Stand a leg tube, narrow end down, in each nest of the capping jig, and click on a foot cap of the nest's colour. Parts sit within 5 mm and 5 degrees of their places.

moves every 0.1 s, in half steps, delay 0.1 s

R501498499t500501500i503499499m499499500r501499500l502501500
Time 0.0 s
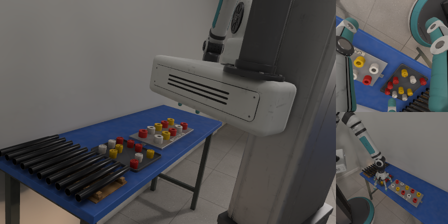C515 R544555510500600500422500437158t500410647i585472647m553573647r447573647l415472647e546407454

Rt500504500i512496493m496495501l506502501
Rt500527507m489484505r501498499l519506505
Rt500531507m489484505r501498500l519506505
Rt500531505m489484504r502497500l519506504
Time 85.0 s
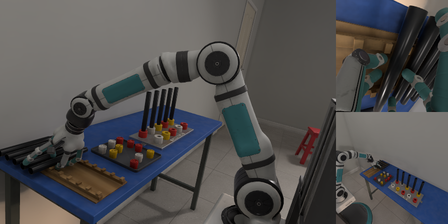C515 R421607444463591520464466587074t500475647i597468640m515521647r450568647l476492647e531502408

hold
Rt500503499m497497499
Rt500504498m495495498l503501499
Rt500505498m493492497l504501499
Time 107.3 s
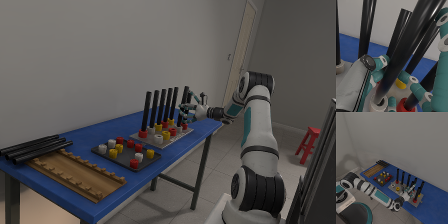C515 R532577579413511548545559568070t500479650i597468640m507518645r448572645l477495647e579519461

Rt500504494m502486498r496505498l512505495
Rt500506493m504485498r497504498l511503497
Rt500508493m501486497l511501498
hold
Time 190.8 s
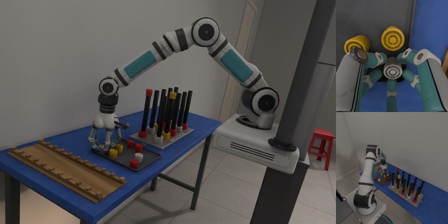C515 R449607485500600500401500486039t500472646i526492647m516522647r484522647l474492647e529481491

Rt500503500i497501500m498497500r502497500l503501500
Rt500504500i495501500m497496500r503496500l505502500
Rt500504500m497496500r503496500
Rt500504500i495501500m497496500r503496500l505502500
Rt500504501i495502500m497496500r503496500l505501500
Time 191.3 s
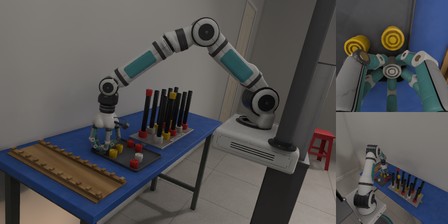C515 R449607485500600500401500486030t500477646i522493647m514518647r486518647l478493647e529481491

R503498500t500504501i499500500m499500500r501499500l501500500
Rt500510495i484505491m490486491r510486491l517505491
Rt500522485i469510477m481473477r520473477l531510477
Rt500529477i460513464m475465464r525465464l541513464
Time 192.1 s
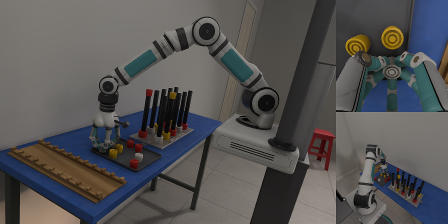C515 R449603485500600500401500486024t500480645i519494645m512516646r488517646l480495646e531479491

R519412515
R528404520
R535404526
R543408533
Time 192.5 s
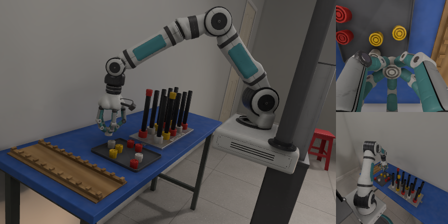C515 R455583489499600500401499486024t500480645i519494645m512516646r488517646l480495646e542467493

R549414539
R553420543
R556424545
R561428549
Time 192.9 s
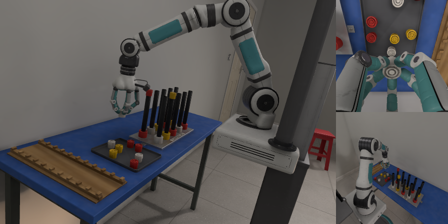C515 R466565498499600500401499486024t500480645i519494645m512516646r488517646l480495646e558456497

R565432550
R566436552i463513469m476468468r523466467l540510467
R569442554
R572446557501500499500
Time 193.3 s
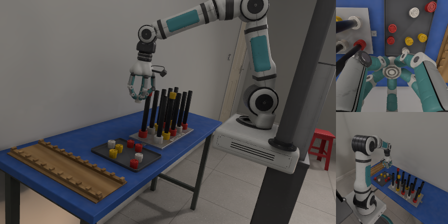C515 R480551509499600499401499485024t500480645i519494645m512516646r488516646l480494646e575449499

R574450558
R575458560
R577464561
R571474556
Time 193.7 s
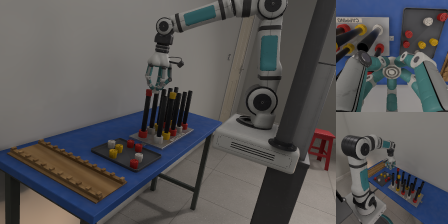C515 R497541523499600500401499485024t500480645i519494645m512516646r488516646l480494646e591446498

R558486547
R537496531
R518498513
hold
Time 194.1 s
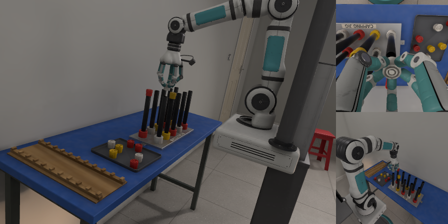C515 R505540529500600500401499485024t500480645i519494645m512516646r488516646l480494646e597446497

hold
hold
hold
R500516503
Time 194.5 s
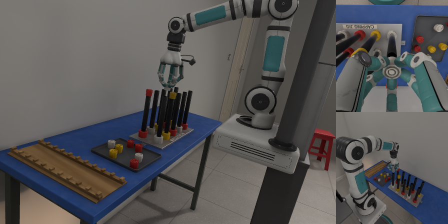C515 R505540529500600500401500485024t500480645i519494645m512516646r488516646l480494646e597446497

R497534503
R497534503
R500524503
R503518503
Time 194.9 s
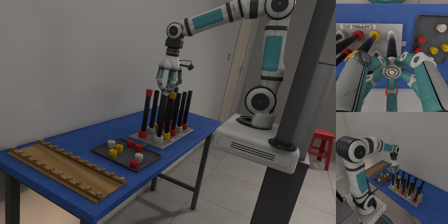C515 R504546530500600500401500485024t500480645i519494645m512516646r488516646l480494646e594446498

R504518501
R503522500
R501526501
R501532501
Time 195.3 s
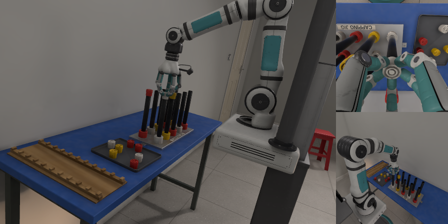C515 R505552530500600500401500485024t500480645i519494645m512516646r488516646l480494646e592446499

R501532501
R506532500i462512468r524467467l539512467
R504528501
R503514500
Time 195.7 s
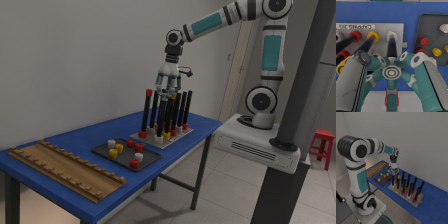C515 R505552530499600501401499485024t500480645i519494645m512516645r488516646l480494646e591446499

R501502501
R501500501
hold
R503500500
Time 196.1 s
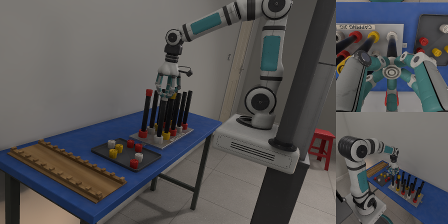C515 R504552530500600500401500485025t500479645i519494645m512516646r488517646l480494646e592446499

hold
Rt500521487i470510478m481474478r519474477l532509477
Rt500508496i488504494m493490494r507490494l512504494
Rt500499500i499500500m500500501r500500501l501500500
Ri501500500m500501500r500501500l499500500
hold
Rt500500499i500500499m500500499r500500499
Rt500498499i502500499m501501499r499501499l499500499
Rm501502499l498499499
Rt500498500r499501500
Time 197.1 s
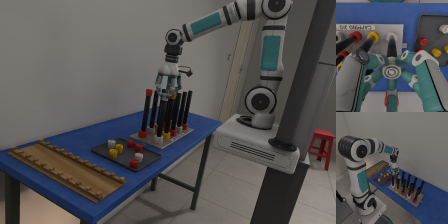C515 R504552530500600500401500485031t500476645i522493645m514519645r486519646l477493646e592446499

Rt500500501
R501494501t500499501i502499501m502502501r498502501l498499501
R501474501t500499501i502499501r498503500l498499501
R503456497t500498501i503499501m502502501r499502500
R494454473i502499501r499502500
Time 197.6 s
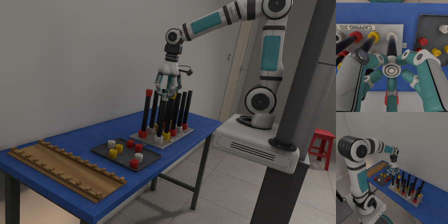C515 R504550530500600500401500485035t500475646i524492646m515521646r485521646l475492646e592446499

R485462448
R476488428
R471514415t500499500
R471536412
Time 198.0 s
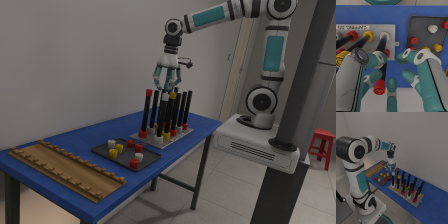C515 R500543517500600501401500485038t500473646i526492646m516522646r484522646l474492646e593446497

R474546415
R476554422
R478560426
R479568430
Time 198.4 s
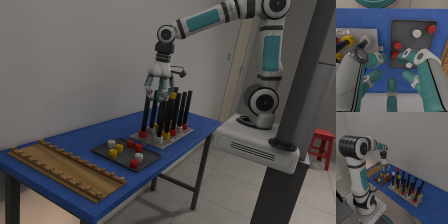C515 R494554498500600501401500485039t500473646i526492646m516522646r484522646l474492646e584447496

R480572436
R481578443
R485582448
R489588458
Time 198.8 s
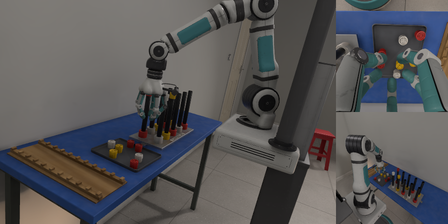C515 R489571484500600501401501486039t500473646i526492647m516522646r484522646l474492646e570451492

R491588468
R495576482
R500556492
R504528498
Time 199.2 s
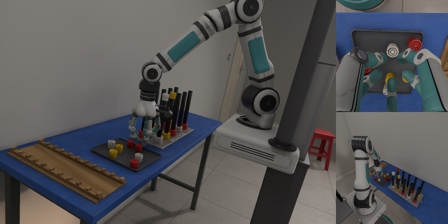C515 R487588478501600501401501486039t500473646i526492647m516522646r484522646l474492646e560455490

R503506500
hold
R501498501
R503502503
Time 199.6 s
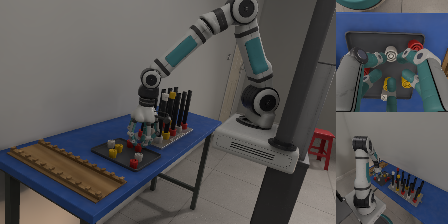C515 R487592477500600500401500486039t500473646i526492647m516522646r484522646l474492646e558457489

R503522506
R503544506
R503552503
R501550501
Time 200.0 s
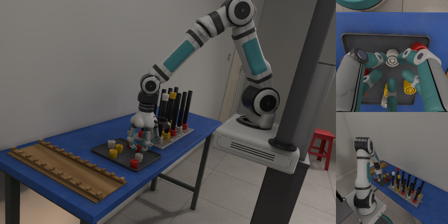C515 R487600478500600500401500486039t500473646i526492647m516522646r484522646l474492646e552460489

R501538501
R503524500
R503508500
hold
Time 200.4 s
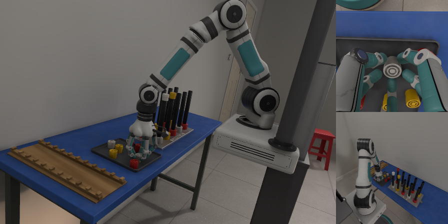C515 R487607478500600500401500486039t500473646i526492647m516522646r484522646l474492646e548463488

R503498503
hold
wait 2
Rt500503500i497501500m499498500r502498500l503500500
Rt500504500i495501500m498497500r503497500l504501500
